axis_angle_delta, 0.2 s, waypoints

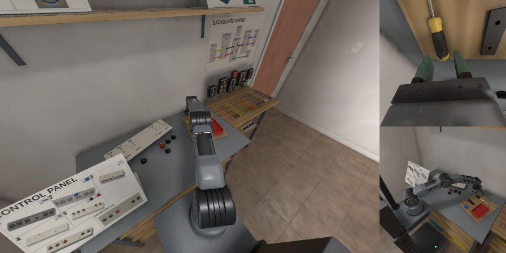R 657 -306 81, 22 -11 -97, -94 22 -24, 46. Base. Camera 8 122 750, 59 -39 -71, -54 -84 0

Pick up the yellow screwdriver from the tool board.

position: 0.0 0.0 0.0; rotation: -0.33 -0.57 0.75 0.3
base: 0.0 0.0 0.0
